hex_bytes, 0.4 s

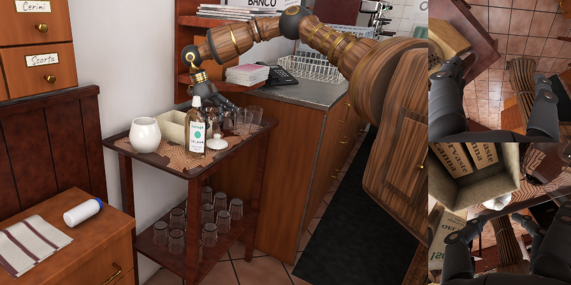R 19 396 1050, 35 93 -13, 69 -16 71, 44, tips 0 -32 145, 23 101 130, 0 30 147, -23 102 130. L 188 309 48, 0 100 0, -21 0 98, 126, tips 0 76 145, 23 -74 147, 0 -74 147, -23 -74 147. Camera 603, 2 42 91, 100 -6 0

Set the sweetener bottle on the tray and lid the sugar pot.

80C7FF8817FF7F97FFA79800800800800800800800800800800800800800800800800800800000800800800800800800800800800800800800
